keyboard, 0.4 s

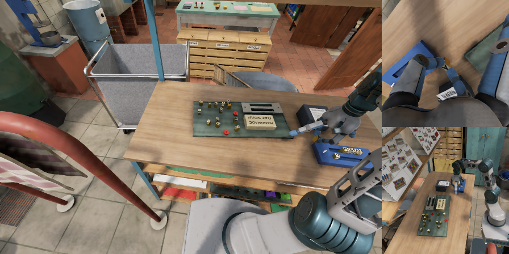R 544 545 370, 0 100 2, 2 -2 100, 13, tips 0 -16 158, 126 0 136, 0 17 158, -123 0 138. Base. Camera 651, 0 79 61, 100 0 0

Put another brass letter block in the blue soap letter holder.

> d92 f7 s20 e6 x13
